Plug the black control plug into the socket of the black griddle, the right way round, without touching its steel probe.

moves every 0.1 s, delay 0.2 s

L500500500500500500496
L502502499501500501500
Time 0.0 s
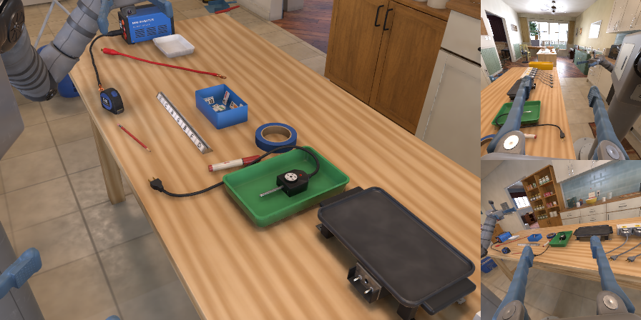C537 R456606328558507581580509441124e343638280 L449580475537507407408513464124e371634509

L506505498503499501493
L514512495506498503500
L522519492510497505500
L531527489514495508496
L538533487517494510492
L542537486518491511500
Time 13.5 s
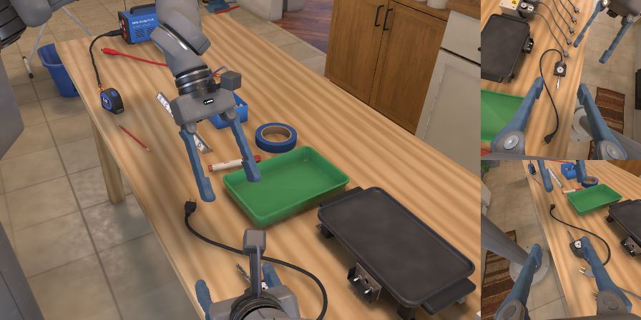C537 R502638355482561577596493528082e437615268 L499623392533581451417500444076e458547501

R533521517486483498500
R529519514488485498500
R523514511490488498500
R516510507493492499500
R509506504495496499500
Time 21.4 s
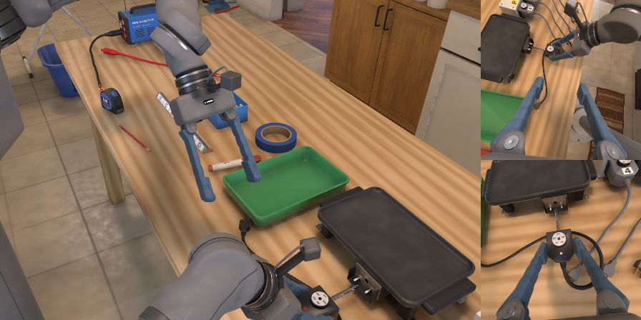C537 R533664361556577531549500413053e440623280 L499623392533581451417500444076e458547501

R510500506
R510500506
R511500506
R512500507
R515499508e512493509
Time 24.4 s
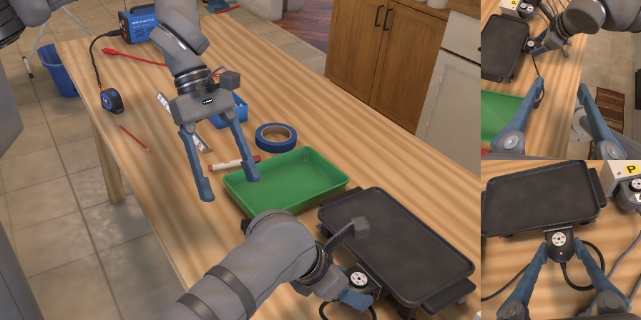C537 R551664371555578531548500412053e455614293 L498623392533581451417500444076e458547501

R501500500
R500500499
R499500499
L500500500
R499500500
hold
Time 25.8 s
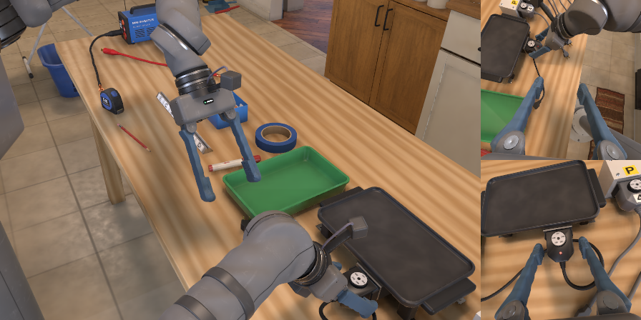C537 R551664371556577531548500412078e455614293 L499623392533581451417500444076e458547501

R498495499
R495488497
R492480495
R489470493
R485459492
R482450490
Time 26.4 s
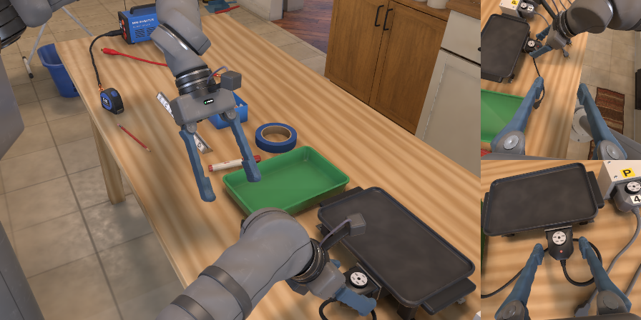C537 R550661370556577531548500412078e455613291 L499623392533581451417500444076e458547501

R478443488
R478441488
R478443489
R481452490
R486464492
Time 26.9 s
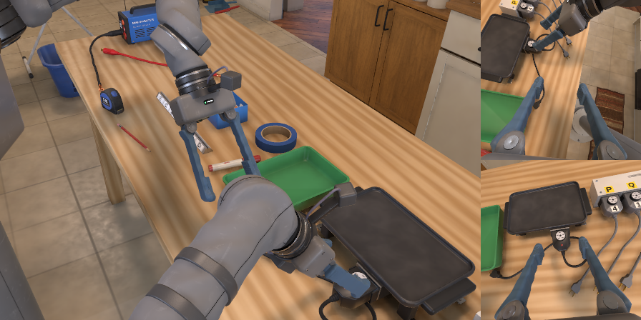C537 R542641366557576531548499412078e454604281 L499623392533581451417500444076e458547501

R491477495
hold
hold
hold
hold
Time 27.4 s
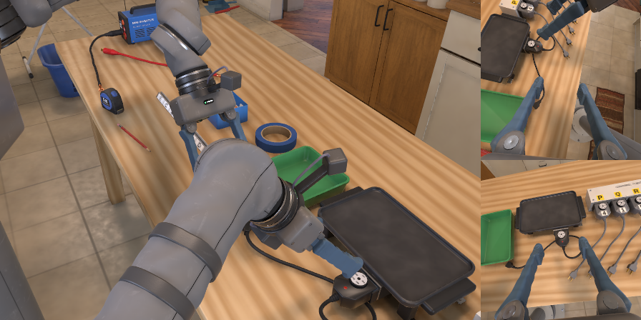C537 R537627363556577531548500412078e454597276 L499623392533581451417500444076e458547501

hold
hold
hold
hold
hold
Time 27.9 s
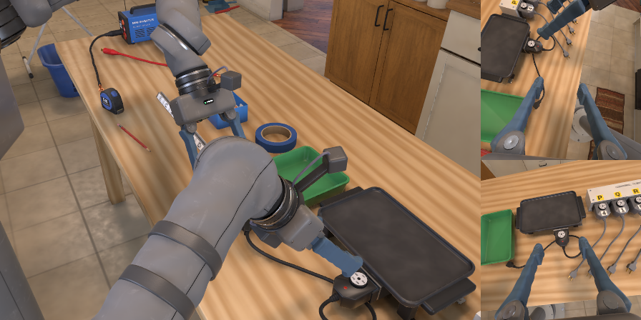C537 R537627363556577531548500412078e455597276 L499623392533581451417500444076e458547501

hold
hold
hold
hold
hold
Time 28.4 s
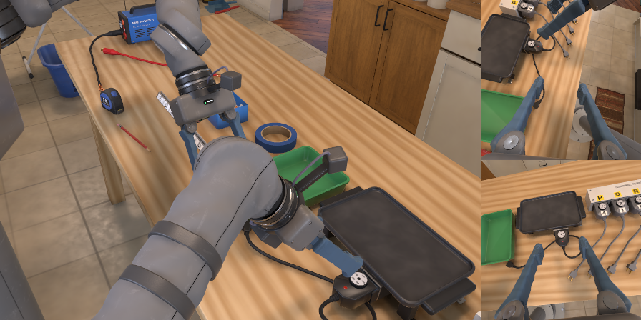C537 R537627363556577531548500412078e455597276 L499623392533581451417500444076e458547501

done
